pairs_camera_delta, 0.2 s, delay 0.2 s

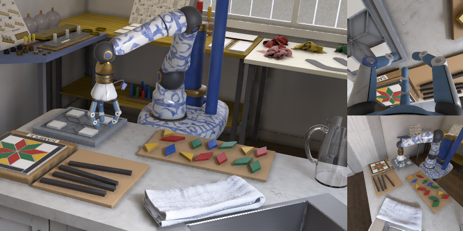R -247 22 1835, -7 92 38, 29 38 -88, 36, tips 0 -26 146, 23 13 146, -23 13 146. Base. Camera 789, 7 -93 -36

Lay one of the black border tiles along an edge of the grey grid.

position x=+9 y=+38 z=-91 rotation rx=+0.3 ry=-14.0 rz=-5.5 grip=+1 thumb thumb_x=+0 thumb_y=-1 thumb_z=+1 index index_x=+1 index_y=+0 index_z=+1 middle middle_x=+1 middle_y=+0 middle_z=+0 | base forward=+0 left=+0 turn_left=+0.0
